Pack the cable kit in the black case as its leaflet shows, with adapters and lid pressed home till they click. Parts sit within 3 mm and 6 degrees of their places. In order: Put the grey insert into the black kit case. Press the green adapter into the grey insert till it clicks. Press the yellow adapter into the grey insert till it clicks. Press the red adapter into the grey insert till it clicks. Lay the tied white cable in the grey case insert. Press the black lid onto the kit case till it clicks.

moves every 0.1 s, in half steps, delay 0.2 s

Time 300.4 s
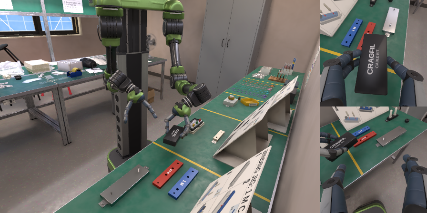C525 R483611457526565428406500467126t500425646i512574647m488574647e427605568 L525621442471571435410502543054t500536645i512464647m488465647e538593554

B481569477
B482567478
B482564479
B483561480
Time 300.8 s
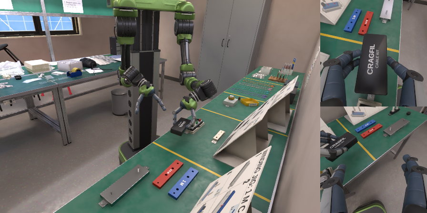C525 R494611480521565427404500473126t500425646i512574647m488574647e445605594 L535621462467571438413502549054t500536645i512464647m488465646e556593572

B484558481
B485555482
B486552483
B487548485
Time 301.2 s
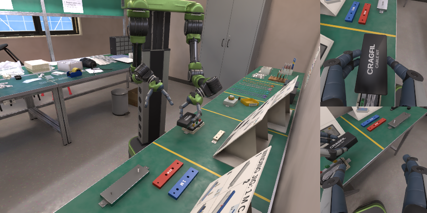C525 R505610498516565425402500479126t500425646i512574647m488574647e463605615 L544621478463571440416502554054t500536645i512464647m488465646e571593587

L499498502 B488544486
B488539487
B490535488
B491530490
